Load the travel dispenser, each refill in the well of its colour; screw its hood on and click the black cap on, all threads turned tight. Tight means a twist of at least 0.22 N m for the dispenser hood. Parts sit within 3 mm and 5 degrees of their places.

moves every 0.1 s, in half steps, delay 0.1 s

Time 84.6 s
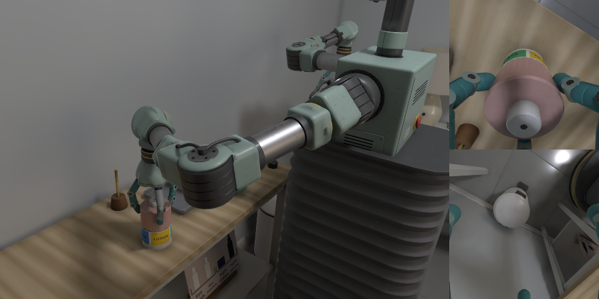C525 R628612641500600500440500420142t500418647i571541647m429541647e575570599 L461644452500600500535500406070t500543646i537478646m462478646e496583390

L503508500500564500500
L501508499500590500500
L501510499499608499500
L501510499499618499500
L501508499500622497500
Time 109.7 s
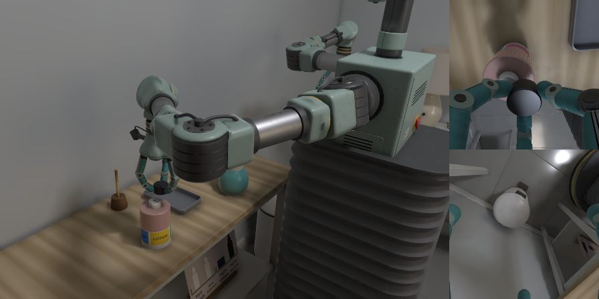C525 R628612641500600500440500420142t500418647i571541647m429541647e575570599 L464628457500600500516500599032t500524646i521488646m478488646e492572392

L494502489
L487508479
L482516472
L484522473
L488524480
L494524489
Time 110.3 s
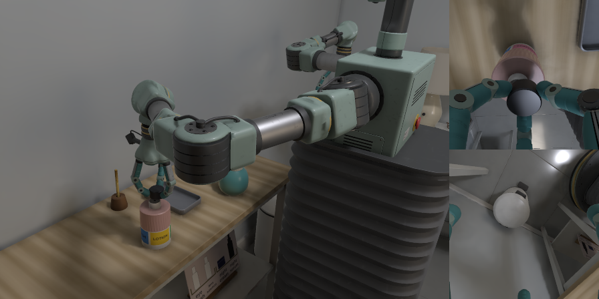C525 R628612641500600500440500420142t500418647i571541647m429541647e575570600 L462631453500600500516500599032t500524646i521488646m478488646e494572390

L498526496
L501528499
L503522500
hold
hold
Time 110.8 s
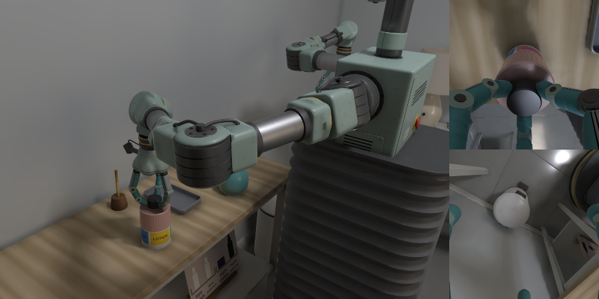C525 R628612641500600500440500420142t500418647i571541647m429541647e575570600 L461636452500600500516500599032t500524646i521488646m478488646e494574390

Lt500488495i484509493m516508493
Lt500486494i482510491m518509491
Lt500484493i480511490m520510490
Lt500481492i476513487m524513487
L503506500t500472485i466519476m534519476
L503512500t500471483i464520473m536520474
L503518497i464521473
L503522497
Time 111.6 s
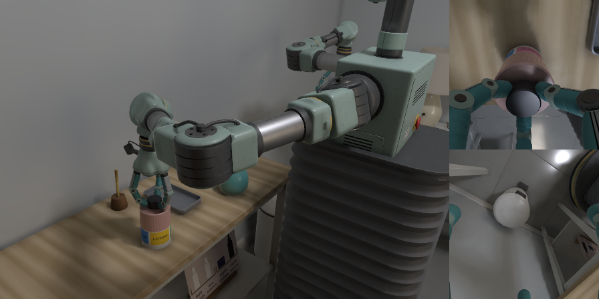C525 R628612641500600500440500420142t500418647i571541647m429541647e575570599 L461637452500600500516500599030t500522645i520488646m479488645e494574390

L503528497t500473484
L503532497
hold
L501528496
L501518496
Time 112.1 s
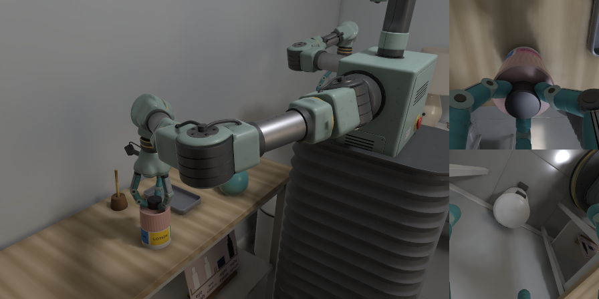C525 R628612641500600500440500420142t500418647i571541647m429541647e575570599 L461638452499600500516500599030t500521644i520488645m479487645e494574390

L501508496
L501498496
L503490497
L503490497
L503490497
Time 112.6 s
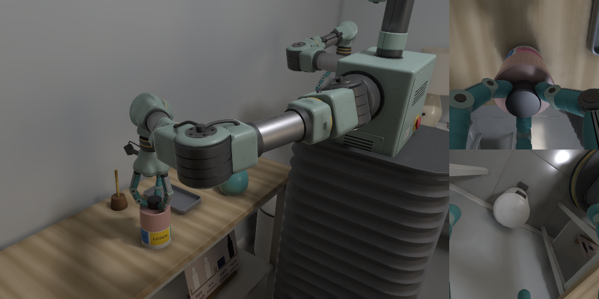C525 R627612641500600500440500420142t500418647i571541647m429541647e575570599 L461637452500600500516500599030t500522645i520489646m479488645e494574390

Lt500474486i466519476m533519477
Lt500480490i472516483m526516484
Lt500477489i469517480m529517482
Lt500474486i466519476m532519478
Lt500471484i464521473m535520474
